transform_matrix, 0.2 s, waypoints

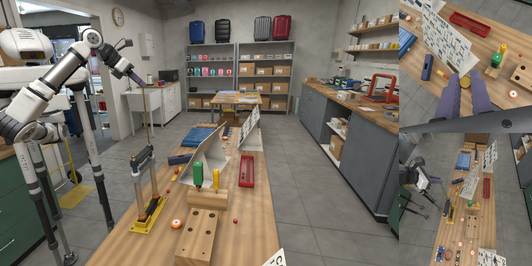R 551 369 584, 1 70 -71, 100 -1 1, 14. Base. Camera 1398 120 685, -80 48 -35, 53 85 -3
matrix: 0.000 1.000 0.010 0.551 0.715 -0.007 0.699 0.369 0.699 0.006 -0.715 0.584; gripper: 0.014
base: 0.000 0.000 0.000

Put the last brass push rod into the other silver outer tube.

matrix: 0.007 1.000 0.003 0.551 0.714 -0.007 0.700 0.369 0.700 -0.002 -0.714 0.563; gripper: 0.000
